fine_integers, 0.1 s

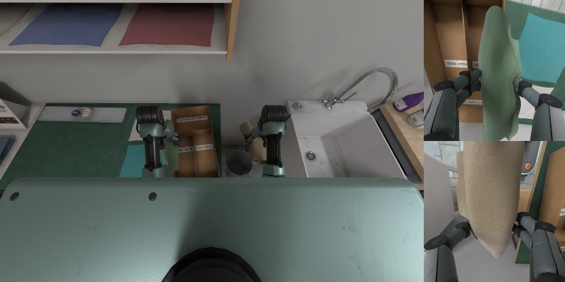R 408 -221 193, 0 1 -100, -12 99 1, 55, tips 0 -42 145, 12 30 147, -12 30 147. L 391 211 213, 0 0 -100, -13 99 0, 52, tips 0 40 145, 12 -29 147, -12 -30 147. Base. Head 0 66. Camera 114 -1 854, 41 0 -91, 0 -100 0
40831,-22127,19257,1866,-31354,-92,5517,0,-4228,14523,1152,2956,14673,-1151,3043,14682,39145,21122,21307,-1982,31330,26,5209,0,3985,14541,1152,-2878,14662,-1151,-2990,14685,0,0,0,2,11491

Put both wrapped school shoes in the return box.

40745,-22063,19356,1866,-31361,-96,4074,0,-2107,14147,1152,1234,14221,-1152,1437,14290,39060,21184,21377,-1982,31319,20,3767,0,1885,14130,1151,-1287,14263,-1151,-1371,14291,-1,-126,-1,2,11489
